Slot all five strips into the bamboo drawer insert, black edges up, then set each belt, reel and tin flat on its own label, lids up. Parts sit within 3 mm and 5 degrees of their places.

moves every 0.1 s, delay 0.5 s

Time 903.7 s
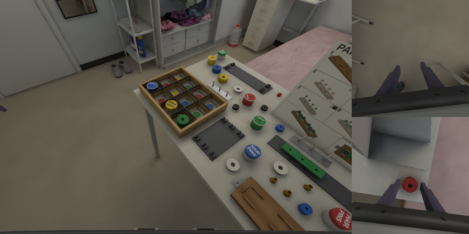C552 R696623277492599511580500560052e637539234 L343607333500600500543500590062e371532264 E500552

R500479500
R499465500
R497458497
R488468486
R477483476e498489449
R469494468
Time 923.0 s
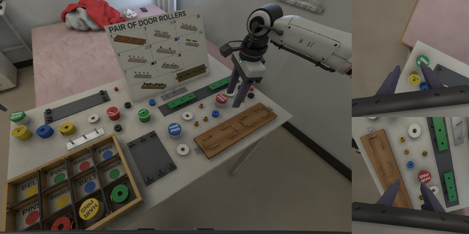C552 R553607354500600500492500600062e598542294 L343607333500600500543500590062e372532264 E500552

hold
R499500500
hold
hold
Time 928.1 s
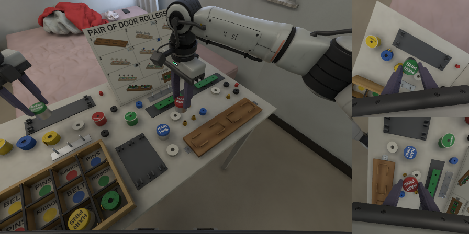C552 R503600343500600501436500577046e568539304 L386601338499600500529500596046e372529264 E500552

R468501472500482501500
R470501474500483501500
R476501480499487500500
R483500487499492500500
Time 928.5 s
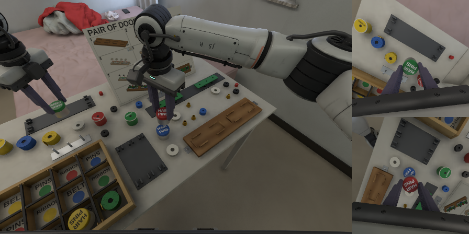C552 R487601330500600500417500556046e559539304 L399601340499600500527501596046e375528269 E500552

R492500494500496501500
hold
R500500500500500500500
R500500500
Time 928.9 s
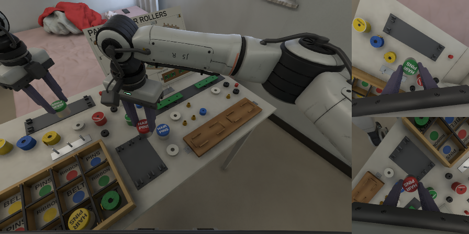C552 R474601318500600500405500532046e549539303 L399601341500600500527500596046e375528270 E500552

hold
B500500505
B500500514
B500500525
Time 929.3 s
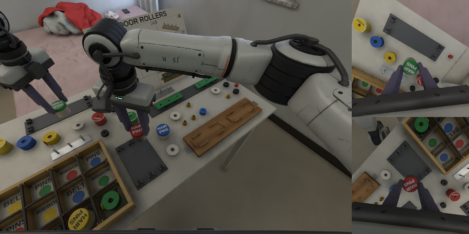C552 R471601316499600500404499527046e545539302 L399601341500600500527500596046e375528270 E500552

L499500499 B500500535
R499500499 L499500499 B500500544
L499500499500499500500 B500500552
B500500560
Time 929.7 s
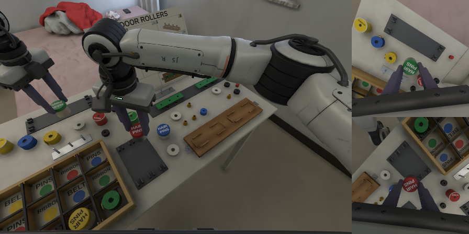C552 R471601316500600500404500527046e545539302 L399601341500600500527500596046e375528270 E500552

B500500566
R499499500 B500500571
L499500499 B500500575
B500500578
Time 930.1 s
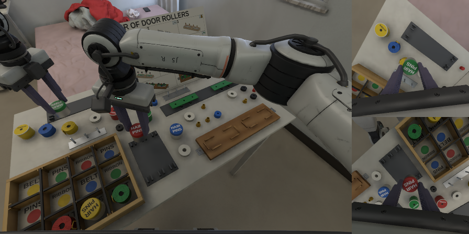C552 R471601315500600500404500527046e546539301 L399601340500600500527500596046e376528272 E500552

B500500579
B500500579
B500500578
B500500575
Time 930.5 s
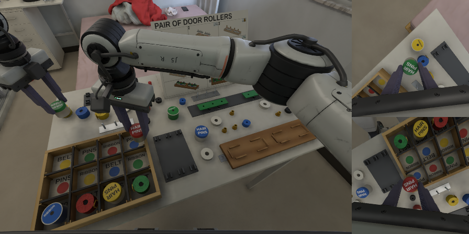C552 R470601315500600500404500527046e547539301 L399601340500600500526500597046e377528273 E500552

B500500571
B500500565
L501499500 B500500559
R501500500 B500500552
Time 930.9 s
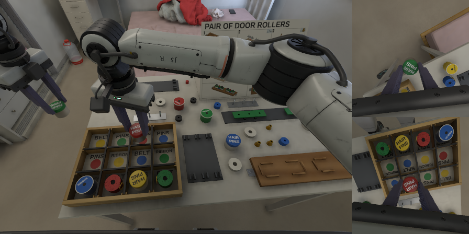C552 R470601315500600500404500527046e547539301 L399602340500600500526500597046e377528273 E500552

L501500501 B500500544
B500500534
B500500524
L501499500 B500500514
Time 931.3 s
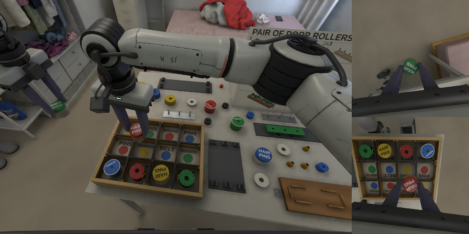C552 R470601315500600500404500527046e546539301 L399602340500600500526500597046e376528272 E500552

R501500500 L502499501
hold
hold
hold
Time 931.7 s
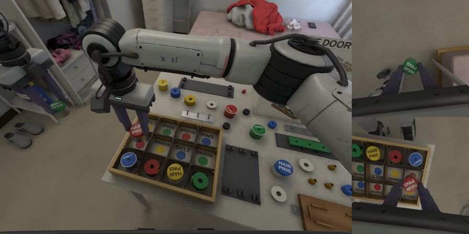C552 R471601315500600500404500527046e545539302 L399602340500600500526500597046e376528271 E500552

R500506502
R500513505
R500519504
R500522502
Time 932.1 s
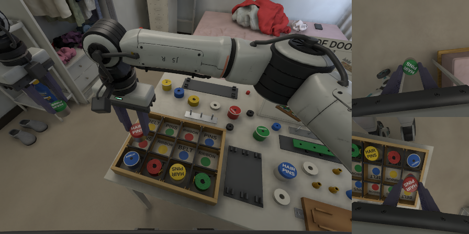C552 R471601315500600500404500527046e545539302 L399601341500600500526500597046e375528270 E500552

R501520501
R501516500
R500513500
R500511500
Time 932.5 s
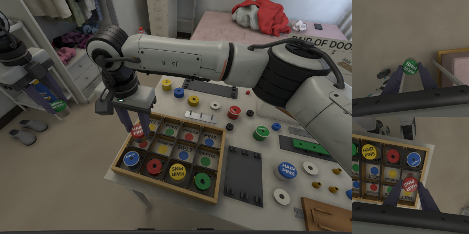C552 R471605317500600500404500527046e545541302 L399601341500600500526500597046e375528270 E500552

R500506500
hold
hold
R500501500500500500516
